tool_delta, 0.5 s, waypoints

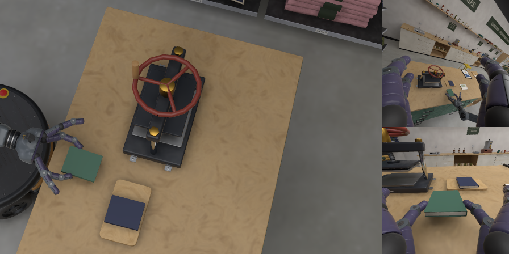R -247 1915 675, 95 18 -24, -25 0 -97, 151, tips 22 -120 156, 22 122 155, -22 52 176, -22 -52 176. L -328 1310 1230, 77 17 -62, -51 -43 -74, 151, tips 22 88 176, 22 -88 176, -22 -88 176, -22 88 176. Camera 1998, 6 92 38, 100 -7 0

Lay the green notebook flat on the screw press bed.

R507387518500505501499t500500500i500500500m500486499r500514499 L500499500
